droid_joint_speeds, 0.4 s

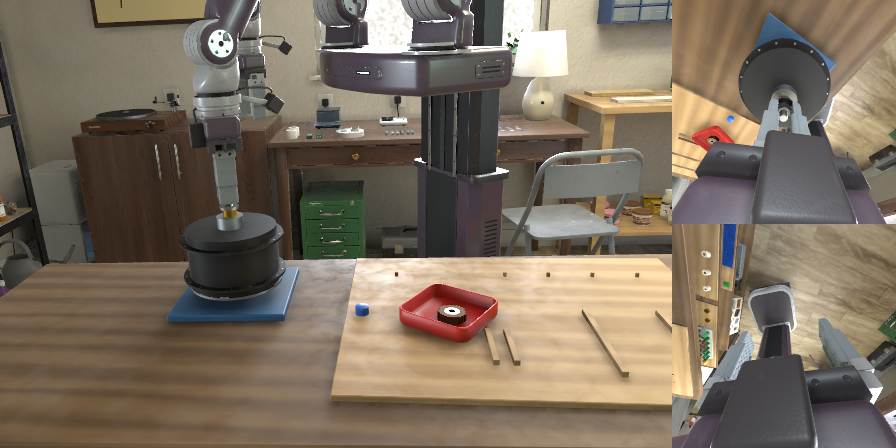R joints -9 11 30 125 0 14 9, 317 -149 247, 0 0 -100, 0 -100 0, 94. L joints 8 38 37 71 0 34 -18, 499 247 177, 0 0 -100, -18 -98 0, 18. Torso joints 870. Base. Camera 725 1093 412, -41 -85 -32, -89 45 -4

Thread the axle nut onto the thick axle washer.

[0.00, 0.00, 0.00, 0.00, 0.00, 0.00, 0.00, 0.00, 0.00, 0.01, -0.01, 0.00, 0.03, 0.00, -2.09, 1.00, 0.000, 0.000, 0.000, 0.000]
